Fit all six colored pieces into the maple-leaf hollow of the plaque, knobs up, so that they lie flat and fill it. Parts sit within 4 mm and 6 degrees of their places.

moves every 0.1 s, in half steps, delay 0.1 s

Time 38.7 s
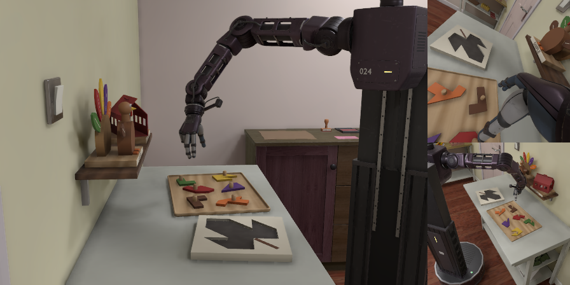C512 R489580602517598508464514408081t513489603i520589604m505590605r492533556l482533550e529485637

hold
hold
R506498497
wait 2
R502498500
hold
R502500502t500505501i500493501m500494500
R501506506501496504500t500512501i500485501m500488500
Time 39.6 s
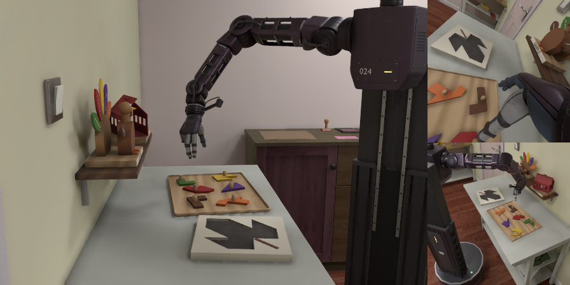C512 R490580602517598508464514408081t513489603i520589604m505590605r492533556l482533550e529485637

R500512514499492510500t500513501m500488500
R499524524498486516500t500512500i500489500m500488500
R499532533499482522500t500512500i500489500m500488500
R500542540498476527500t500512500i500489500m500488500
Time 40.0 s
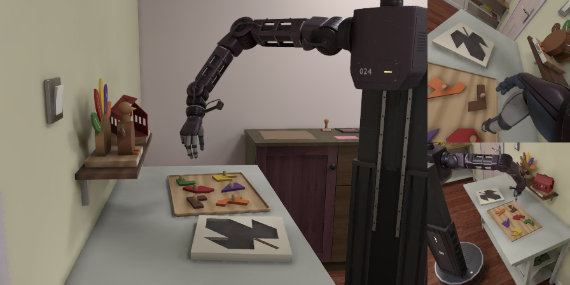C512 R489583604511599509468512406059t513503605i520573605m505576605r492533556l482533550e530487638

R498548545498474529500t500505500i500499500m500498500r500501499
R499556547496474529500t501515498i499494499m500494499r500500498l500500498
R499562547494474529500t500503500i500498500m500496500r500500499l500501500
R500564540493478525500t500509499i500492499m500493499r500500499l500500499
